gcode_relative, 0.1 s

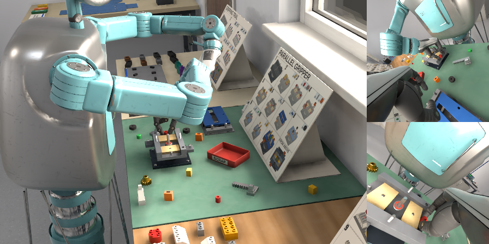R 321 95 63, -3 0 -100, -98 18 3, 2, tips 15 34 124, 16 58 125, 6 45 63. L 489 239 132, 0 0 -100, 35 94 0, 16, tips 18 -25 107, 17 -68 108, 6 -44 74. Base. Camera 199 -1359 773, 11 90 -42, 99 -15 -6

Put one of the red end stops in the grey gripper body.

T1 G91 G1 X0.0 Y0.0 Z0.0 A0.0 B0.0 C0.0 S0.0
T1 M100 (thumb) -2.2 -10.1 2.9
T1 M100 (index) -1.2 7.7 2.9
T2 G91 G1 X0.0 Y0.0 Z0.0 A0.0 B0.0 C0.0 S15.4
